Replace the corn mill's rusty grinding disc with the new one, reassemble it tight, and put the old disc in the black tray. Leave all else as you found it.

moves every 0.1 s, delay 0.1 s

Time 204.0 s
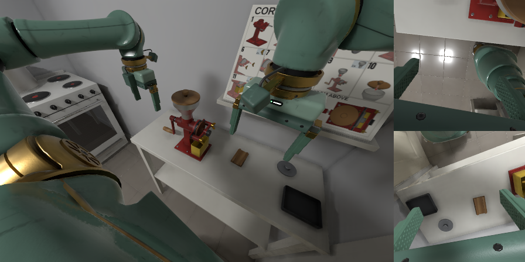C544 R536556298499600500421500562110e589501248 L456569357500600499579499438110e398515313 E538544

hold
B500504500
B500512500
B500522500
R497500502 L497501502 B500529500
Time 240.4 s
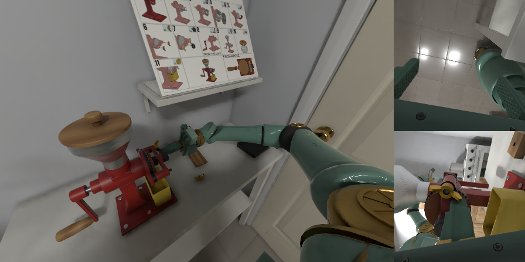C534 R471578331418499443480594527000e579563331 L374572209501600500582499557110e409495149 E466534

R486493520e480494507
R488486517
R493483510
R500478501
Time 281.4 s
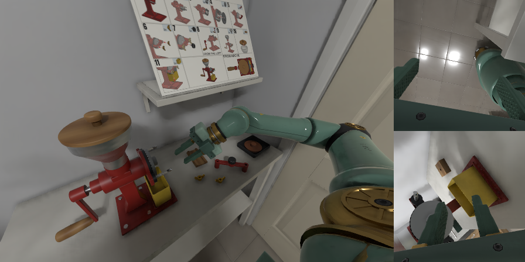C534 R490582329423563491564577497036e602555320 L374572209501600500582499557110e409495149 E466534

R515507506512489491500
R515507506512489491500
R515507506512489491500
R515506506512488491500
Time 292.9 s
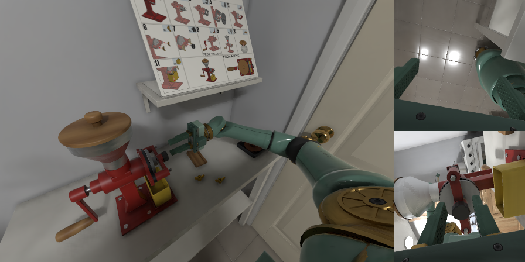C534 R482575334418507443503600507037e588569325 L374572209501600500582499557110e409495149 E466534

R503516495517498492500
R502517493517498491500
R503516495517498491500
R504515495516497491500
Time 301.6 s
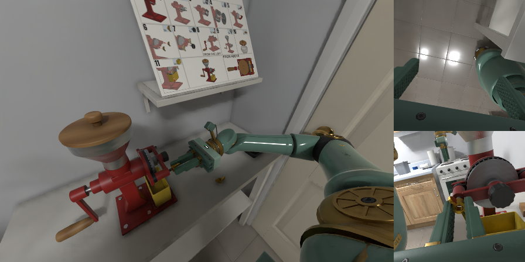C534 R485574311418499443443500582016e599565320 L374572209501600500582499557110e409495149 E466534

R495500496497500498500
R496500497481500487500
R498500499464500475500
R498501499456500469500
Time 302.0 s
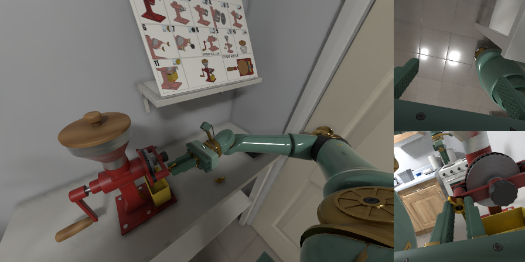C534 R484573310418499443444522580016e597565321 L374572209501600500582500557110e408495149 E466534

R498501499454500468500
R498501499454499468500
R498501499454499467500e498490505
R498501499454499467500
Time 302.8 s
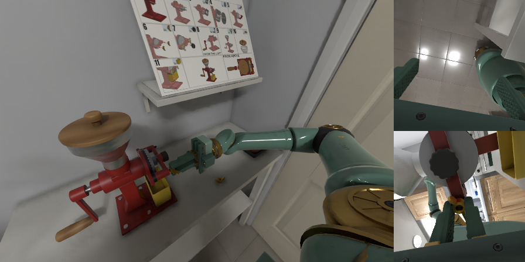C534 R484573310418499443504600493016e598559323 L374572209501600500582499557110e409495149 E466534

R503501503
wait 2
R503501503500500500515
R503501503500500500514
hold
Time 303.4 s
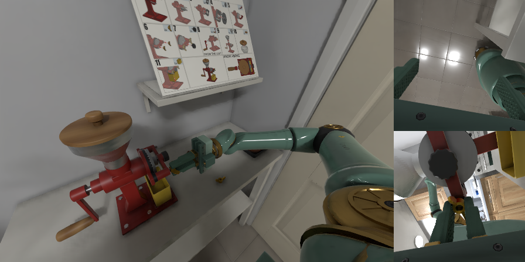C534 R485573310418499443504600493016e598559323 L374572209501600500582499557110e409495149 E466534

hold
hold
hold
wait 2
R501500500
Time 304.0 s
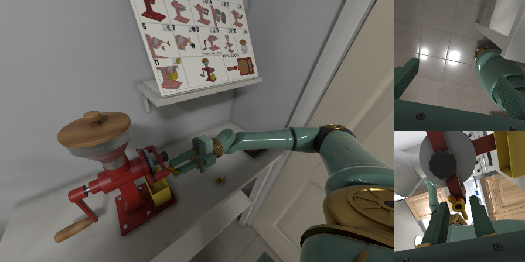C534 R485573310418499443504600493030e598558322 L374572209501600500582499557110e409495149 E466534

R509500506
R516502510500500500470
R513511505
R505519496
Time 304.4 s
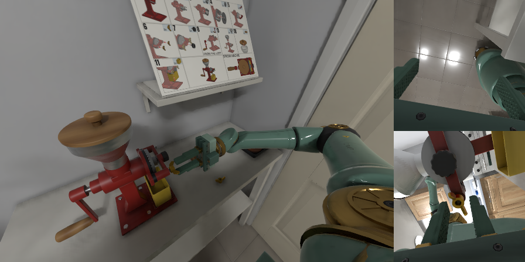C534 R489574313418499443504600493012e601558321 L374572209501600500582499557110e409495149 E466534

R497515487501500500500
R493504483502500501500
R497494484503500502500
R502488489505500503500
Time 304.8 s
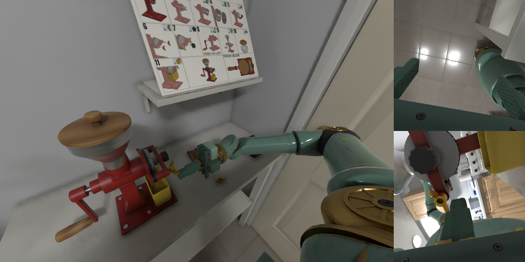C534 R488579309418499443503600494000e600559321 L374572209501600500582499557110e409495149 E466534

R504481494506500504500
R502475498505500504500
R498477503505500504500
R495483507505500504500
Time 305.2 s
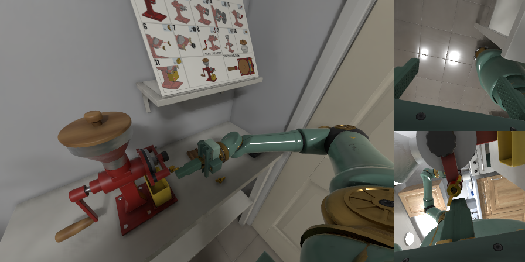C534 R489571306418500443498600502000e603556320 L374572209501600500582499557110e409495149 E466534

R489490515505500504500
R486496520505500504500e484503511
R487502519506500504500
R490508514506500504500
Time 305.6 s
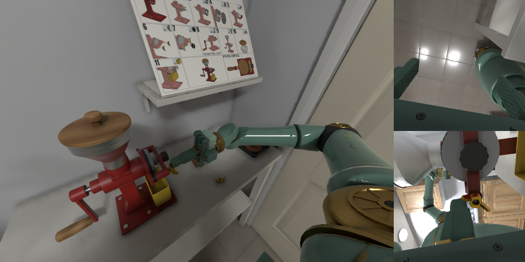C534 R485567311418499443493599509000e598557323 L374572209501600500582499557110e409495149 E466534

R494518509505501504500
R496524505505501504500
R499523500506501503500
R504518494506500503500
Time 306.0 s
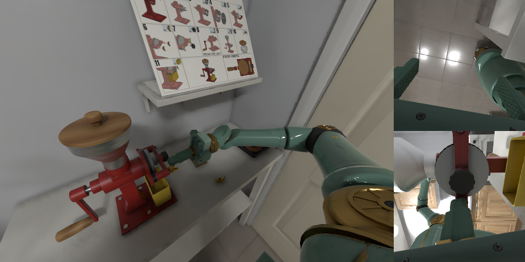C534 R482575316418499443486597518000e594562324 L374572209501600500582499557110e409495149 E466534

R510512486505500504500
R514508480505500504500
R513502481506500503500
R511494484506499503500
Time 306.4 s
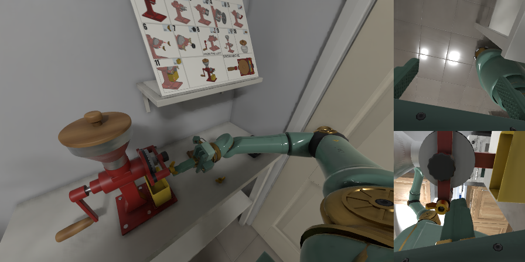C534 R486580310418499443481595526000e599562321 L374572209501600500582499557110e409495149 E466534

R508484488505499504500
R507478490505500504500
R503477496506500504500
R499480502506499504500
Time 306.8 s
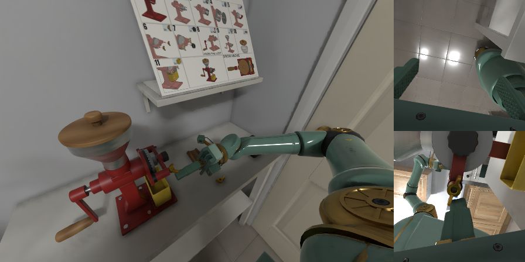C534 R489573305418500443476591534000e603558319 L374572209501600500582499557110e409495149 E466534

R492484511505499504500
R488487517505500504500
R487493518505501504500
R489501515505501504500
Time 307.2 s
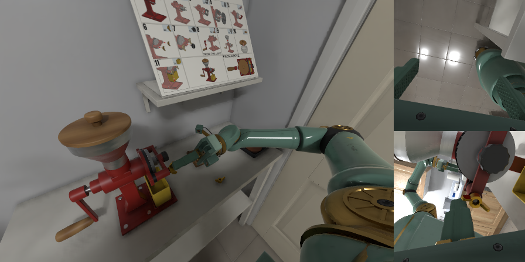C534 R486567310418500443471586541000e599559322 L374572209501600500582499557110e409495149 E466534

R491512513505500504500
R492520512506500504500
R494521508505501503500
R499519501505501503500e497505500
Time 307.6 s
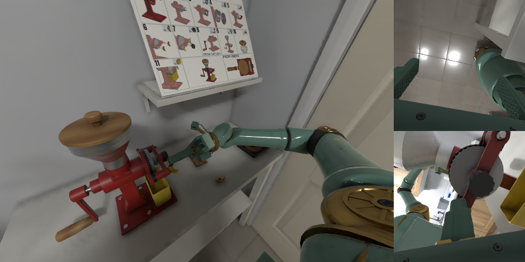C534 R482571315418499443466582547000e595562324 L374572209501600500582499557110e409495149 E466534

R506517491506500504500
R511516484506500504500
R512511483505500503500
R511502484505500503500
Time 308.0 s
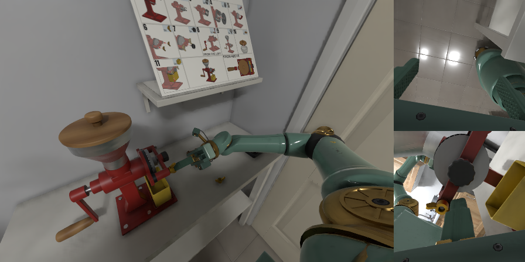C534 R484579313418499443462576553000e596564322 L374572209501600500582499557110e409495149 E466534

R511491484506500504500
R511483483506499504500
R508481488505499504500
R503481496505500504500
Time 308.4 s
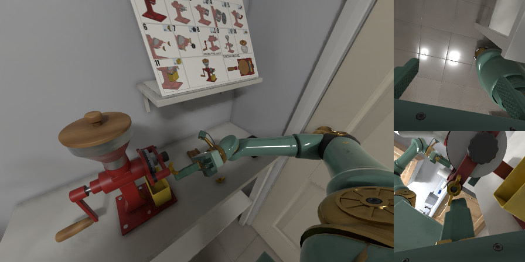C534 R489576305418500443458568560000e602560319 L374572209501600500582499557110e409495149 E466534

R497480506505500504500
R492479512505499504500
R490485514506500504500
R490494514506500504500
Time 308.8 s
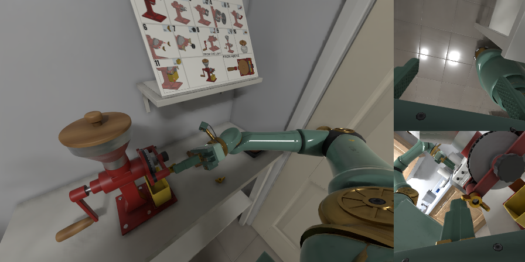C534 R487569307418499443455562564000e601559320 L374572209501600500582499557110e409495149 E466534

R488504516505500504500
R487512518505500504500
R490516514505501504500
R496517506505501503500
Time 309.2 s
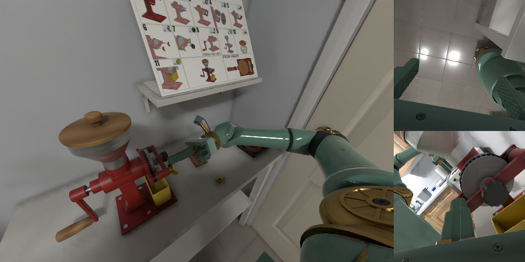C534 R482570315418499442451553569000e594565323 L374572209501600500582499557110e409495149 E466534

R502520497505501503500
R506522490506500504500e504504496
R508518488506500504500
R509509487506500503500
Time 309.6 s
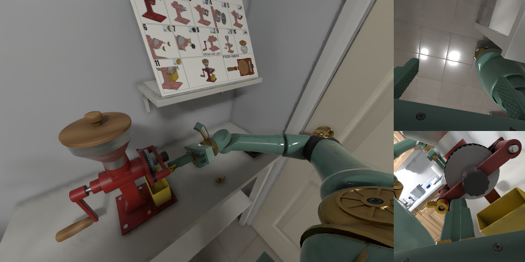C534 R482578314418499443449545573000e595567322 L374572209501600500582499557110e409495149 E466534

R512499482506500503500
R514491479505500504500
R512487483505500504500
R507484491506499504500
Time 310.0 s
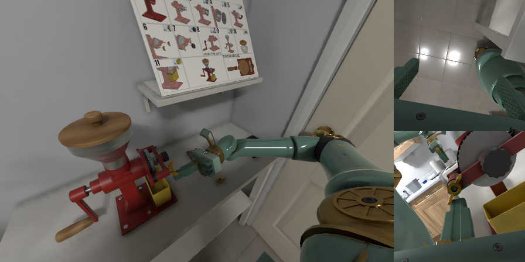C534 R488578306417499444447535577000e602563318 L374572209501600500582499557110e409495149 E466534

R501479499505499504500
R497476505505500504500
R494480508505500504500
R492487511505500504500
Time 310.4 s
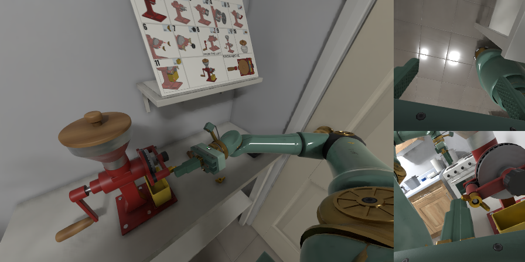C534 R488570306418499443445527579000e602561318 L374572209501600500582499557110e409495149 E466534

R488496516505500504500
R486503520506500504500
R487508518506500504500
R492513511505501503500
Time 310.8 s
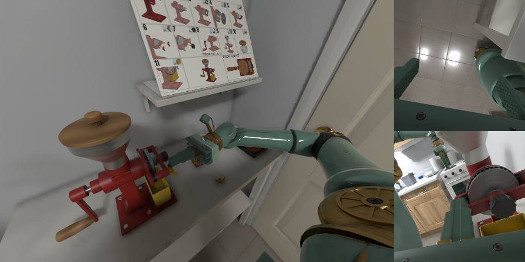C534 R483568313418499443443516581000e595565322 L374572209501600500582499557110e409495149 E466534

R497520504505501503500
R500524499505500503500
R501518499503500502500
hold
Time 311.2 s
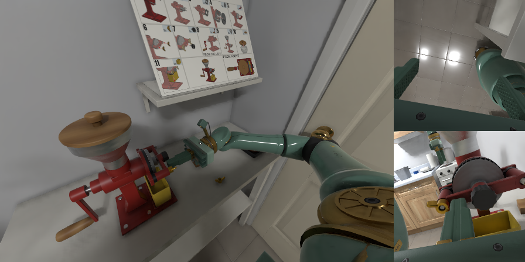C534 R481577315418499443443507582000e594569322 L374572209501600500582499557110e409495149 E466534

hold
R500499499
hold
hold
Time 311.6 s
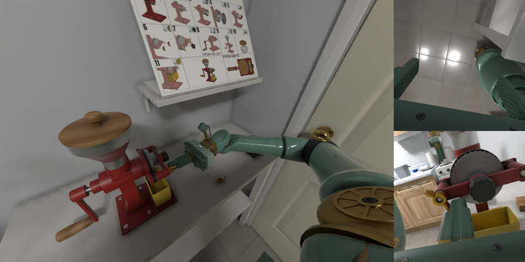C534 R481577315418499443443507582000e594569322 L374572209501600500582499557110e409495149 E466534

R508499505
R516498509501500501532
R519492499504500503500e515486495
R515487486508500505500
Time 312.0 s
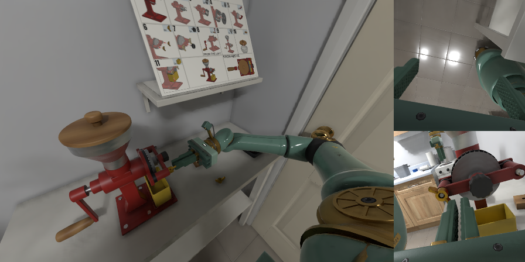C534 R486577317418499443443505582021e596568321 L374572209501600500582499557110e409495149 E466534

R504489484510500506500
R494495488509500507500
R489499491509500507500
R489500493509500506500
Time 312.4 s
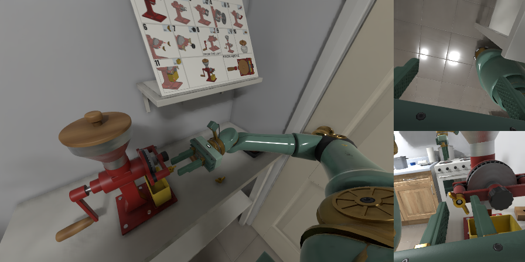C534 R486573311418499443444489582032e600564319 L374572209501600500582499557110e409495149 E466534

R493499494505500504500
R497499497
R499500499500500500500
hold
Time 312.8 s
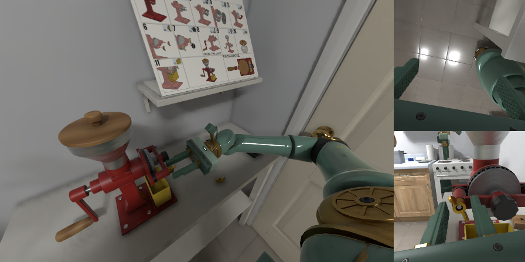C534 R484573309418499443444481581032e598567320 L374572209501600500582499557110e409495149 E466534

hold
R500499500500500500468
hold
hold
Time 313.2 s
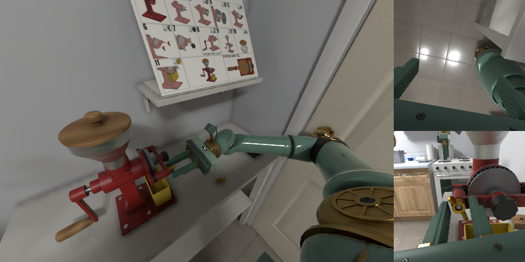C534 R483573309418499443444481581016e598567320 L374572209501600500582499557110e409495149 E466534

R500500500
R500500500498500499500
R500500500486500490500
R500500500472500481500
R500500500466500476500
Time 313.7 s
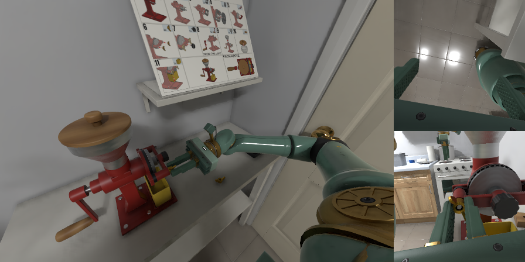C534 R483573309418499443443498582016e597566321 L374572209501600500582499557110e409495149 E466534

R500500500465500475500
R500500500465500475500
R500500500466500476500
R500500500470500479500e500491503
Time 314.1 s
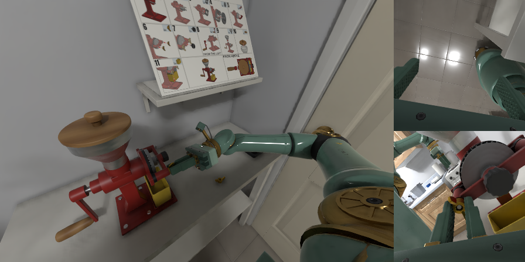C534 R483573309418499443451551571016e598564321 L374572209501600500582499557110e409495149 E466534

R500500500475500483500
R500500500485500489500
hold
R500500500497500498500
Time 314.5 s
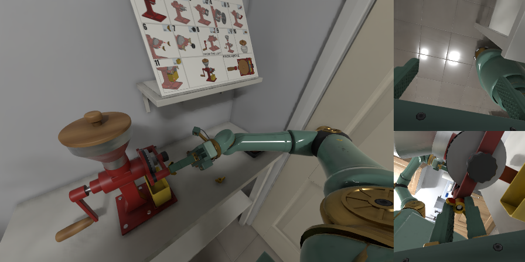C534 R483573309418499443466581548017e597561322 L374572209501600500582499557110e409495149 E466534

hold
hold
R500500500499500499515
hold
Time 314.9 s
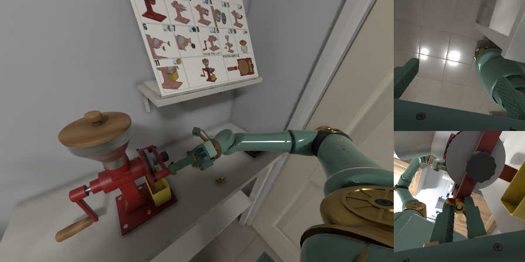C534 R483573309418499443467582547031e597561322 L374572209501600500582499557110e409495149 E466534

hold
hold
R502499501
R509499506
R517500511
